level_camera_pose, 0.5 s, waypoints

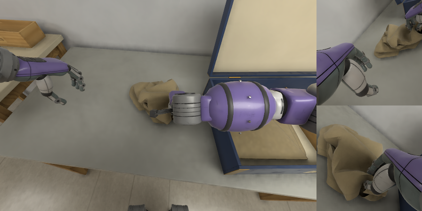R 59 451 290, 0 100 5, 5 -5 100, 4, tips 16 41 122, 21 61 124, 4 60 124, -13 58 121. L -255 296 250, 0 100 0, -50 0 -87, 45, tips 15 -17 124, 21 -77 125, 4 -77 125, -12 -77 122. Base. Head 0 55. Camera 508, 0 82 57, 100 0 0
R515613323500600505505495600004t500500500i500500500m500500500r500500500 L436574312500600500450500413045t500500500i500500500m500500500r500500500 B500500500 E500500

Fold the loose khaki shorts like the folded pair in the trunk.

R514605323500600505505495600000t500506498i500495499m500497499r500499500 Lt500499500m500501500r500501500
